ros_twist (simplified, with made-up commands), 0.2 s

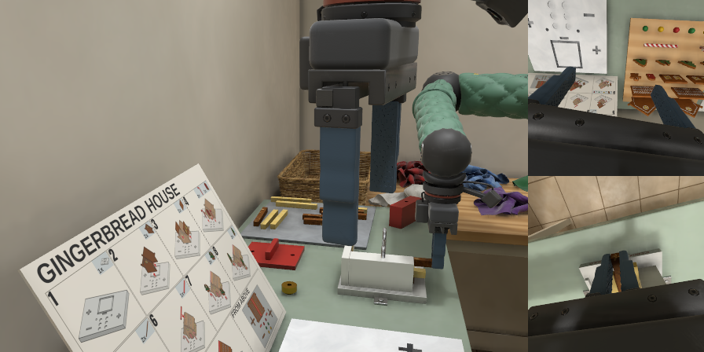R 518 49 56, 0 0 -100, -19 98 0, 12. L 519 631 347, 0 0 -100, 0 100 0, 110. Base. Camera 436 968 453, 42 -87 -25, -90 -43 -2

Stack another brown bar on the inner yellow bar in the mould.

right_twist: {linear: {x: 0.001, y: 0.029, z: -0.046}, angular: {x: 0.00, y: 0.01, z: -0.04}}
right_gripper: {position: 0.011}
left_twist: {linear: {x: 0.000, y: 0.000, z: 0.000}, angular: {x: 0.00, y: 0.00, z: 0.00}}
left_gripper: {position: 0.110}
cmd_vel: {linear: {x: 0.000, y: 0.000}, angular: {z: 0.00}}
